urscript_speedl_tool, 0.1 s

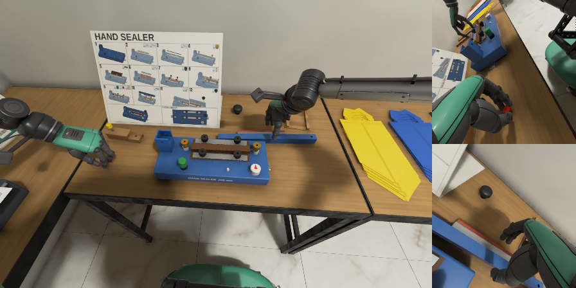R 180 445 409, 0 99 -14, 2 14 99, 55, tips 15 12 124, 24 82 125, 7 82 125, -10 40 66, -22 40 59. L -354 468 296, 0 100 0, -100 -1 -10, 8, tips 14 -34 124, 24 -56 126, 6 -58 125, -10 -40 62, -21 -39 56. Base. Head 4 43. Camera 494, -1 79 62, 100 1 0

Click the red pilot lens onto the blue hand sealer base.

speedl(in_tool([0.000, 0.000, 0.000, 0.00, 0.00, 0.00]), a=5) # right
rq_move(107) # right
set_thumb([0.000, 0.000, 0.000]) # right
set_index([0.000, 0.000, 0.000]) # right
set_middle([0.000, 0.000, 0.000]) # right
set_ring([0.000, 0.000, 0.000]) # right
set_little([0.000, 0.000, 0.000]) # right
speedl(in_tool([-0.005, -0.002, -0.026, 0.00, 0.00, 0.00]), a=5) # left
rq_move(255) # left
set_thumb([0.000, 0.000, 0.000]) # left
set_index([0.004, 0.007, -0.009]) # left
set_middle([0.000, 0.000, 0.000]) # left
set_ring([0.001, 0.001, -0.017]) # left
set_little([-0.004, -0.001, -0.016]) # left
set_base([0.000, 0.000, 0.00])
set_head([0.00, 0.00])
